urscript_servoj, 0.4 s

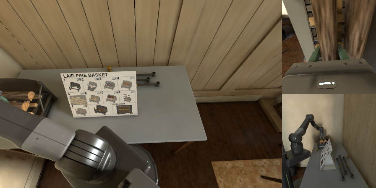R joints -19 64 56 0 59 -21, 701 155 147, 1 1 -100, 64 -77 0, 55. Torso joints 521. Base. Camera -123 -54 810, 34 -43 -83, -78 -62 0
servoj([-0.3342, 1.1140, 0.9796, 0.0087, 1.0317, -0.3613])
rq_move(127)
set_torso([0.521])
set_base([0.000, 0.000, 0.0000])

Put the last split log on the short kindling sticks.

servoj([-0.3317, 1.1139, 0.9831, 0.0085, 1.0298, -0.3635])
rq_move(92)
